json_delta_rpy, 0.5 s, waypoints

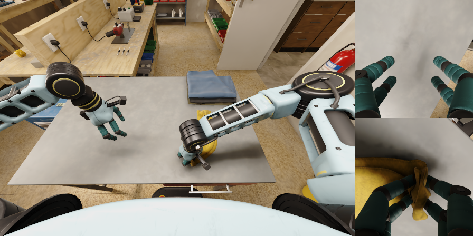R 287 -54 141, 4 -5 -100, -58 81 -6, 3, tips 18 -2 130, 19 17 130, -19 12 131, -19 -8 130. L 357 229 266, 0 -14 -99, -94 -34 5, 58, tips 19 37 131, 19 -37 131, -19 -37 131, -19 38 131. Base. Head 0 55. Camera 125 1 662, 57 0 -82, 0 -100 0

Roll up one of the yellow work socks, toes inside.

{"right": {"position": {"x": 2.4, "y": -4.8, "z": 8.8}, "rotation": {"roll": 11.7, "pitch": 8.2, "yaw": 1.0}, "grip": 0.00, "thumb": {"thumb_x": 0.2, "thumb_y": 24.6, "thumb_z": -17.7}, "index": {"index_x": 0.0, "index_y": -36.7, "index_z": -23.4}, "middle": {"middle_x": 0.0, "middle_y": -40.2, "middle_z": -30.7}, "ring": {"ring_x": 0.0, "ring_y": 37.3, "ring_z": -28.7}}, "left": {"position": {"x": 0.1, "y": 0.1, "z": -0.2}, "thumb": {"thumb_x": 0.0, "thumb_y": 0.5, "thumb_z": -0.5}, "index": {"index_x": 0.0, "index_y": -0.6, "index_z": 0.0}, "middle": {"middle_x": 0.0, "middle_y": -0.6, "middle_z": -0.6}, "ring": {"ring_x": 0.0, "ring_y": 0.4, "ring_z": -0.2}}, "base": {"forward": -0.1, "left": -0.1, "turn_left": 0.0}}
